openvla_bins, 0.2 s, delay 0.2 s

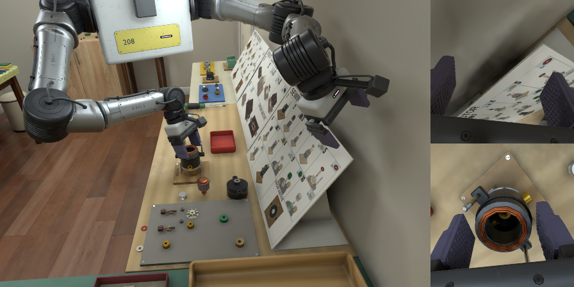R -83 16 946, 32 87 38, -46 49 -74, 69. L 256 -45 582, 64 58 51, -62 78 -10, 94. Base. Camera 1415, -5 -85 -53

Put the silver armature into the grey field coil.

128 119 122 128 128 128 187 128 128 128 128 128 128 255 128 128 128
